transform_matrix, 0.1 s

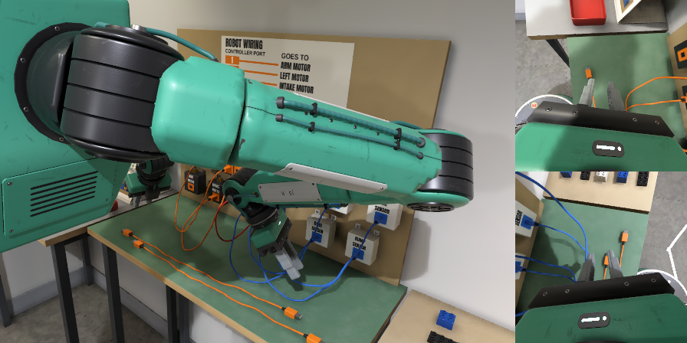R 450 -251 917, 21 -54 -82, -93 -36 0, 24. L 426 249 923, 16 57 -81, 96 -27 0, 26. Base. Camera -146 -589 1385, 75 57 -35, 62 -79 5
right matrix: 0.294 -0.933 0.207 0.450 -0.763 -0.360 -0.537 -0.251 0.575 0.000 -0.818 0.917; gripper: 0.024
left matrix: 0.219 0.962 0.164 0.426 0.777 -0.273 0.567 0.249 0.590 0.003 -0.807 0.923; gripper: 0.026
base: 0.000 0.000 0.000

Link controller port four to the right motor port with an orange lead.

right matrix: 0.191 -0.973 0.132 0.441 -0.796 -0.232 -0.559 -0.243 0.574 0.001 -0.819 0.894
left matrix: 0.103 0.992 0.077 0.411 0.801 -0.128 0.585 0.275 0.590 0.001 -0.808 0.895
